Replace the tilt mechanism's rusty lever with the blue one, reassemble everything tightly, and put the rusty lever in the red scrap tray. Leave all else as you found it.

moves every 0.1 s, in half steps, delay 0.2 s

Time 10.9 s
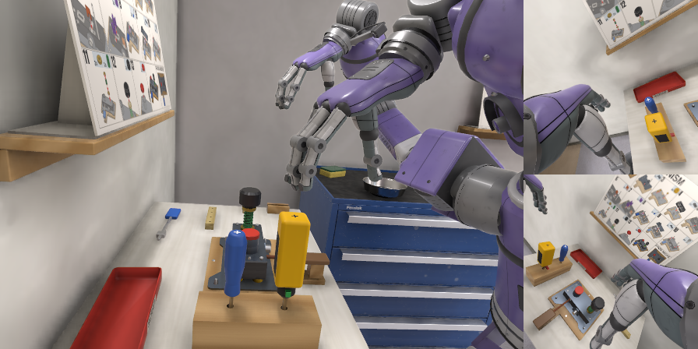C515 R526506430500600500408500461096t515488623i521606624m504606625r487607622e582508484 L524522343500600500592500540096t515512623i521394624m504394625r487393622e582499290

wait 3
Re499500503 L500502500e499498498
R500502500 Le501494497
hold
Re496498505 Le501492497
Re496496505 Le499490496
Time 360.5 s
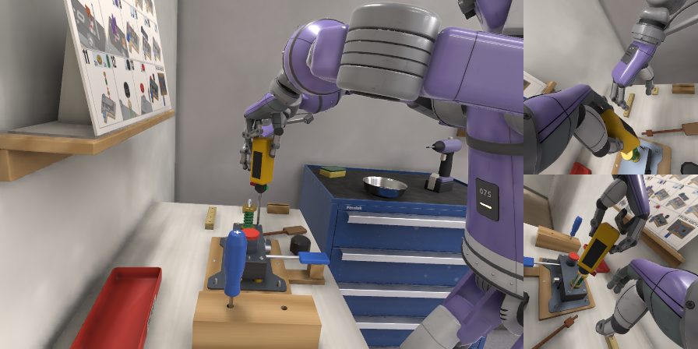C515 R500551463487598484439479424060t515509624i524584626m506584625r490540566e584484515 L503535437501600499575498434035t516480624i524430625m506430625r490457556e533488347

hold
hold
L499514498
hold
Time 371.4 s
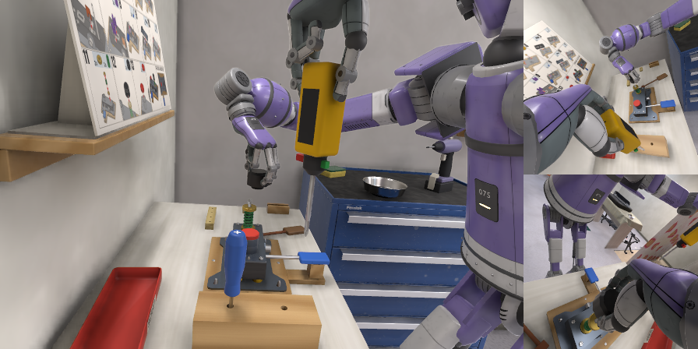C515 R501550430501600499564499423045t515516624i524575625m506575625r489543556e540520486 L517498350501600498556498417035t517481624i525430626m507431625r490457556e568485279

hold
R500506500
hold
hold
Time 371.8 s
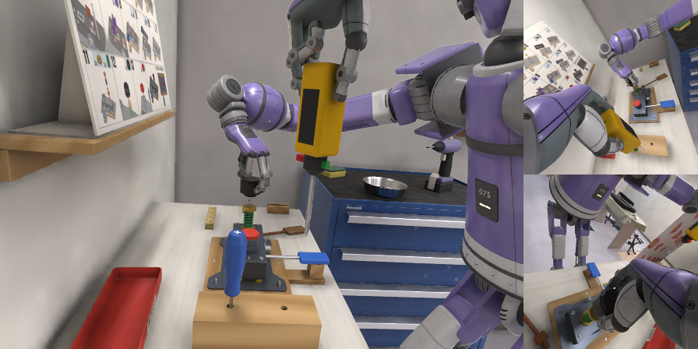C515 R498554430500600500566500425045t515516624i524575625m507575625r489543556e539520484 L517498350501600498556498417035t517481624i525430626m507431625r490457556e568485279

hold
R500502500
R500506500500502500500
R502510499
R500510500500502500500
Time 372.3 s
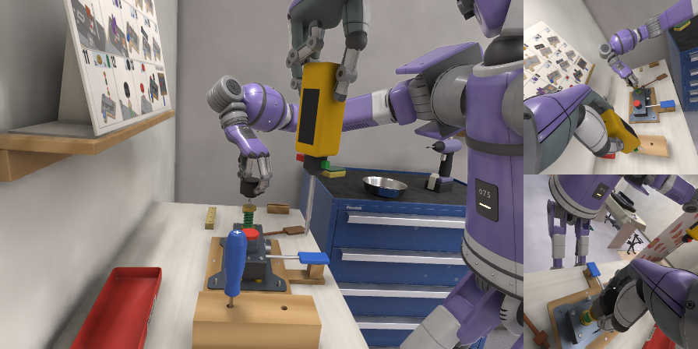C515 R498555430500600500566500425045t515516624i524575625m507575625r489543556e539521484 L517498350501600498556498417035t517481624i525430626m507431625r490457556e568485279

R500510500
R500510500500502500500
R502510499
R500510500500502500500
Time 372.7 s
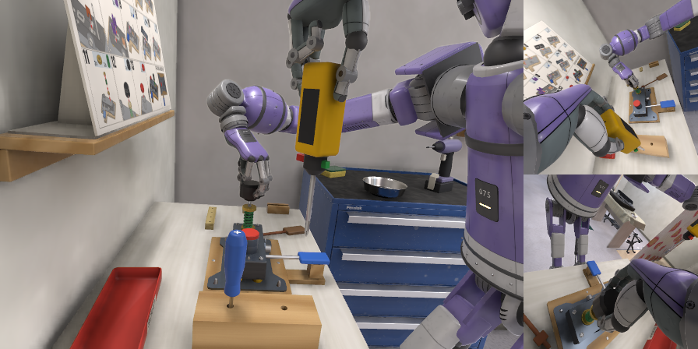C515 R498557430500600500565500424045t515516624i524575625m507575625r489543556e539521484 L517498350501600498556498417035t517481624i525430626m507431625r490457556e568485279

R500510500500502500500
R500510500
hold
hold
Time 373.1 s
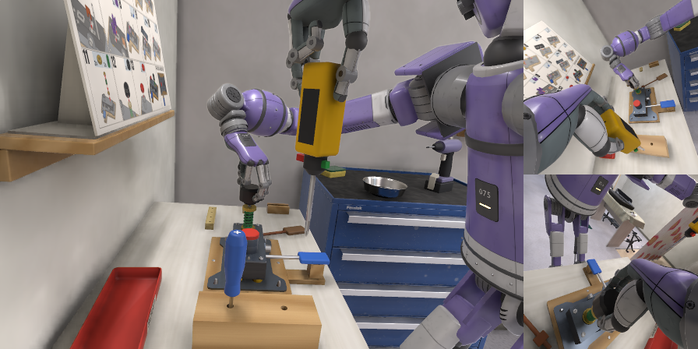C515 R498559429500600500564500423044t515516624i524575625m507575625r489543556e540522484 L517498350501600498556498417035t517481624i525430626m507431625r490457556e568485279

hold
R502500499500546500500
R501500497500592500500
R500500500500612500500
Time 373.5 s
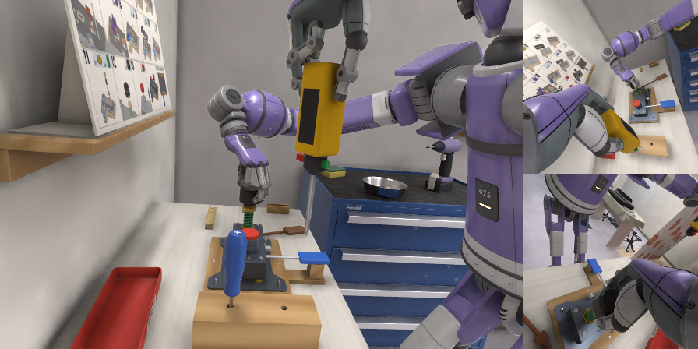C515 R498560430500600500564500423044t516516624i524575625m507575625r489543556e540523484 L517498350501600498556498417035t517481624i525430626m507431625r490457556e568485279

R500502500500612500500
R500502500500610500500e566472562
R501500502498610501500
R501502502498608501500
